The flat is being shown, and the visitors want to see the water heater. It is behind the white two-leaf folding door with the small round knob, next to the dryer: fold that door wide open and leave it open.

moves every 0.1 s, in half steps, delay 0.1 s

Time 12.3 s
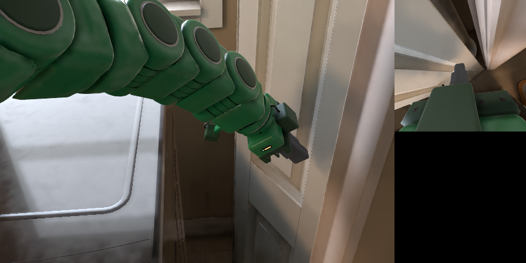C535 R545606376564575518499524403000e462523318

R532502493498500498500
R514500497
hold
hold
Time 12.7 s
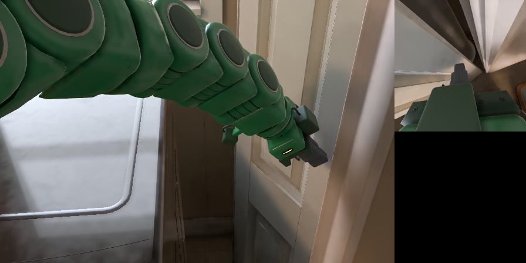C535 R551606375564575517499523403000e468523319

R497500518502496498500
R494500538502490498500
R494500548502488498500
R496500554502486498500
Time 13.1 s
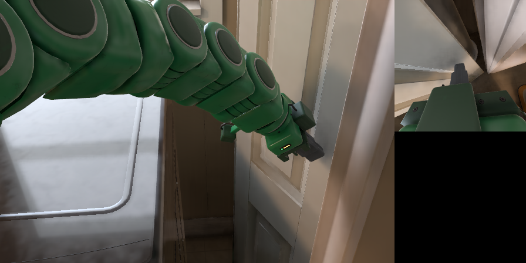C535 R550607380564574520504524403000e468524320

R495500566502482498500
R494500582504478498500
R496502592504476498500
R496500600504474496500
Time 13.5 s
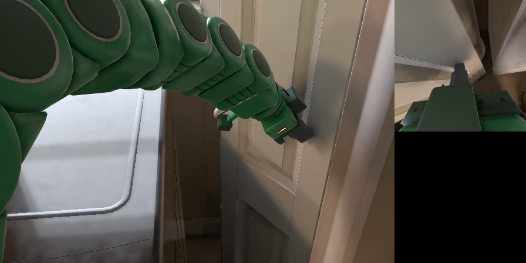C535 R549607395562573530517525405000e471526325

R493500606504472496500
R494500604506472496500
R493498606506472496500
R494502604506472496500
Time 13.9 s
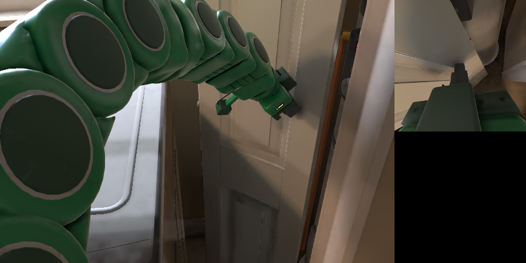C535 R548606417557570543535526410000e479531332

R491498606506470496500
R492500602506470496500
R492498596506474496500
R494500586506476496500
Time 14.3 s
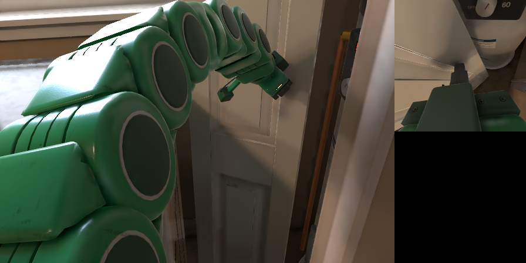C535 R547607439548568555553527420000e489538341

R495500576506478496500
R497498566506482498500e529526529
R496500554504484498500
R496500542504488498500
